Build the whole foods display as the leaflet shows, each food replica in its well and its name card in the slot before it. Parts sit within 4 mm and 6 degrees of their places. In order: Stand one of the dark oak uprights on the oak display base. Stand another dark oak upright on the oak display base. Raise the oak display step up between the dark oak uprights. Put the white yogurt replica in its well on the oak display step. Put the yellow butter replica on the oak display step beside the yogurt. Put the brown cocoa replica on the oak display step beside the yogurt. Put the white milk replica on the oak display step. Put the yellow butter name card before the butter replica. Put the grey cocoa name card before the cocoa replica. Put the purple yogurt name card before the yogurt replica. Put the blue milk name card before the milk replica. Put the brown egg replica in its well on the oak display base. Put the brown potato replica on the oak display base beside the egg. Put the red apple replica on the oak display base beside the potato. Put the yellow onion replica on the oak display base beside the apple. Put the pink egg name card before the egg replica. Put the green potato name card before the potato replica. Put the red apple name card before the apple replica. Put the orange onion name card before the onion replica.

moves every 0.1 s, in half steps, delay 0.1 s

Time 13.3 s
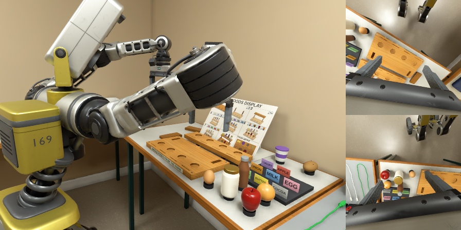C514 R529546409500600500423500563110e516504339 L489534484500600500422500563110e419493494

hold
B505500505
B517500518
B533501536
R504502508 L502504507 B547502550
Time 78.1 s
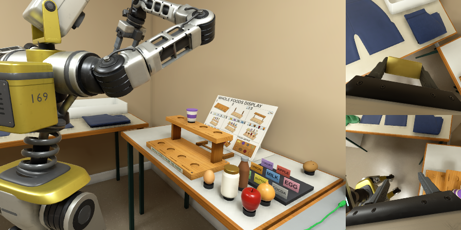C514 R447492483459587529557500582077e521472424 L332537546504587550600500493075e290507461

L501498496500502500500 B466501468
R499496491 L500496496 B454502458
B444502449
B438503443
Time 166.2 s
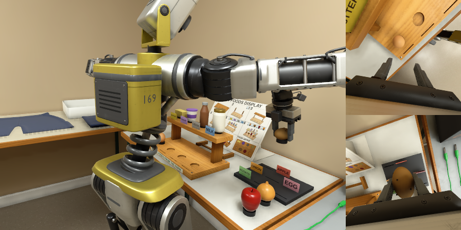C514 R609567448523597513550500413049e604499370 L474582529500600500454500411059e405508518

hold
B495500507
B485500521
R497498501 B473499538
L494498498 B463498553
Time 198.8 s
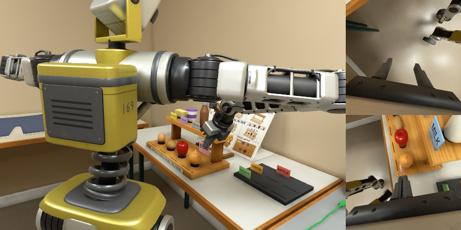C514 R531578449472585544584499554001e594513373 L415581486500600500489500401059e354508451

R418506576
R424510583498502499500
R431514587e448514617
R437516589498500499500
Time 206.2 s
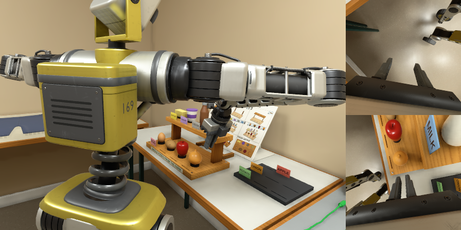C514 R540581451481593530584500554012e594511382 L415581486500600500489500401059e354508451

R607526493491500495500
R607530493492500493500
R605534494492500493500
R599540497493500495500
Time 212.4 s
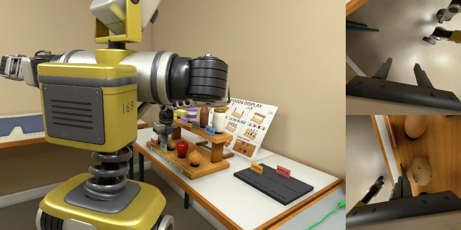C514 R491601501493599511584500554001e541526443 L415581486500600500489500401059e354508451

R496500509
R498500510
R498500506
R499502504
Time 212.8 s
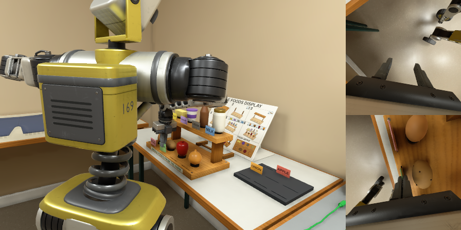C514 R490601502492599511584500554001e539526443 L415581486500600500489500401059e354508451

hold
hold
hold
R499502504
R498506506502500501500
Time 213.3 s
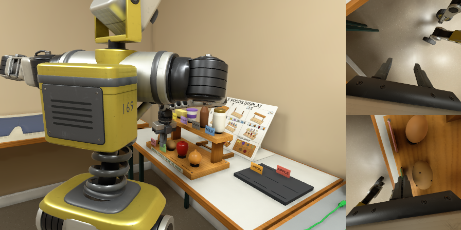C514 R489601503493599511584500554001e538526443 L415581486500600500489500401059e354508451

R501508503509500505500
R503510499514502507500
R503510497514502507500
R503508497512500507500
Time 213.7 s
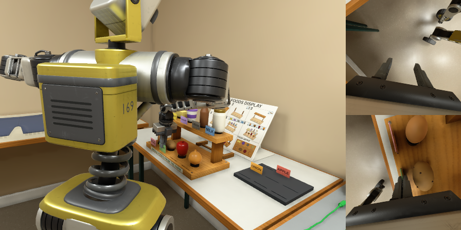C514 R489602503489598518584500554001e541527442 L415581486500600500489500401059e354508451

hold
R503502499
hold
hold
R502502501500500500511
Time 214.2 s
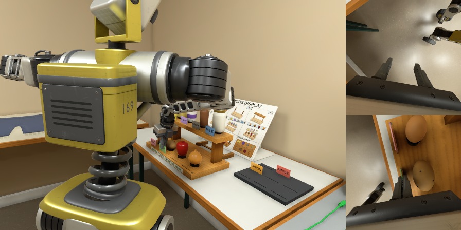C514 R490603502486597522584500554001e545528441 L415581486500600500489500401059e354508451

hold
hold
hold
hold
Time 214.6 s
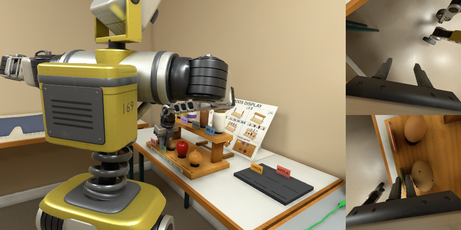C514 R490603502486597522584500554012e545528441 L415581486500600500489500401059e354508451

hold
hold
R502476494
R507452488
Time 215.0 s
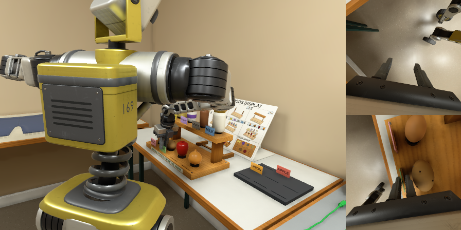C514 R490603502486597522584500554012e545528441 L415581486500600500489500401059e354508451

R515440484
R521442478
R540438468
R558436458502500501500
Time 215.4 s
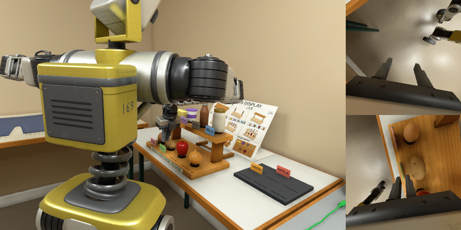C514 R493591498486597522584500554012e552522439 L415581486500600500489500401059e354508451

R570434449e582456452
R573434446501500503500e581456443
R573436446503500503500
R573438446503500503500
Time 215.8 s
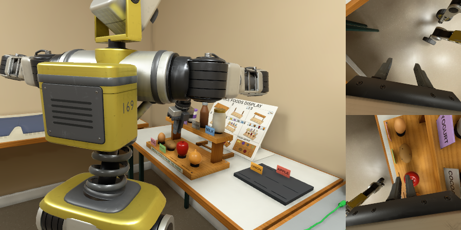C514 R508577488485596524584500554012e568513430 L415581486500600500489500401059e354507451

R576438445503500503500
R575438447504500501500
R575438447504500501500
R578440446501500503500
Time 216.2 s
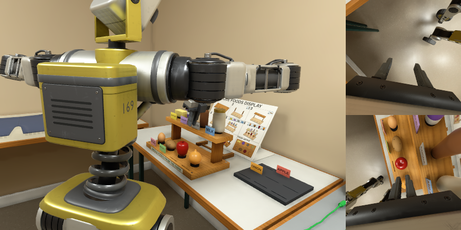C514 R524563476483595527584499554012e583507413 L415581486500600500489500401059e354508451

R582444447503500503500
R585450449
R589462450503500503500
R595474452503500503500
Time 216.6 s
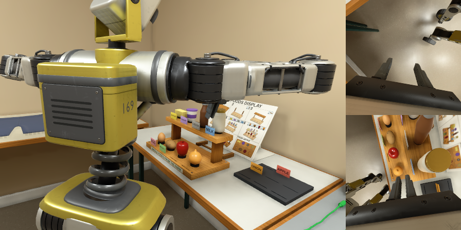C514 R541552465481594530584500554012e592504392 L415581486500600500489500401059e354508451

R602492457504500501500
R604508462504500501500
R602524468
R600538473503500503500
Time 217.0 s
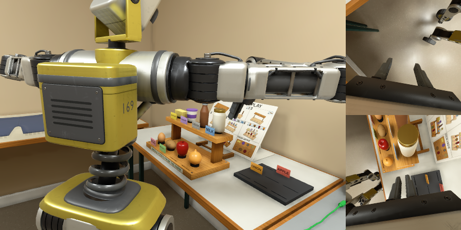C514 R563551456479592533584500554012e594506371 L415581486500600500489500401059e354508451

R597550481
R595556485504500501500
R593560486504500501500
R593564486504500501500
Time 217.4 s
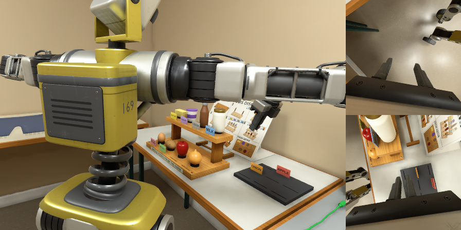C514 R583561452478591535584500554012e593508362 L415581486500600500489500401059e354508451

R590564487504500501500
R590562487506500502500
R590564489
R589566491504500501500
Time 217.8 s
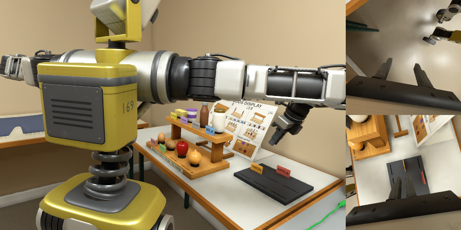C514 R603575449476589538584500554012e593510361 L415581486500600500489500401059e354508451

R584570491504500501500e507514545
R580574492
R565572499503500499500
R542570503
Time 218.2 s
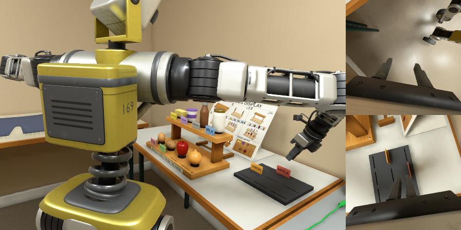C514 R620590448474588539584501554012e594513371 L415581486500600500489500401059e354508451

R520544503
hold
R502500501
hold
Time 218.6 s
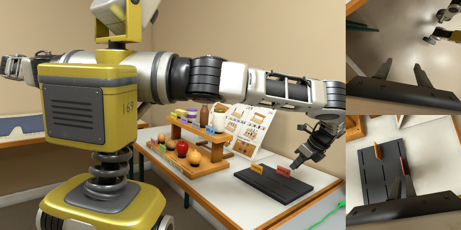C514 R624598448474588540584500554012e593518379 L415581486500600500489500401059e354508451

hold
R495516509500500500510
R491532518
R490540522
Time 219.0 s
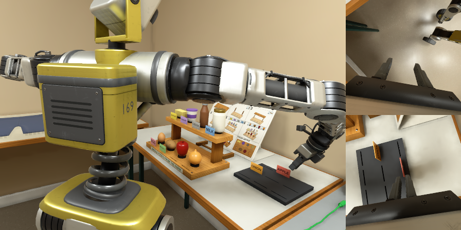C514 R623600449475588540584500554012e593519380 L415581486500600500489500401059e354508451

R490536520
R494522511
hold
hold
